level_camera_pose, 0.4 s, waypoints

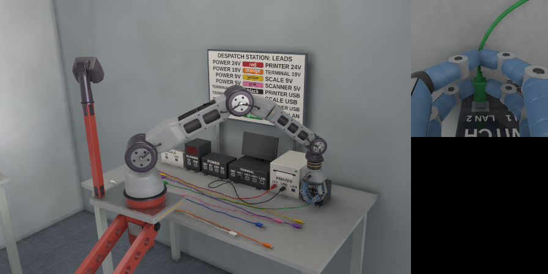R 427 814 1562, 0 100 -1, -79 0 61, 0, tips 19 -4 144, 18 6 144, -18 12 146, -18 -12 146. Base. Camera 1661, -1 31 95, 100 4 0
R607703641500600499421500561000t500500500i500500500m500500500r500500500 B500500500

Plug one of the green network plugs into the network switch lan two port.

R609703643500600499421500561000t500515491i500476485m500469483r500532482
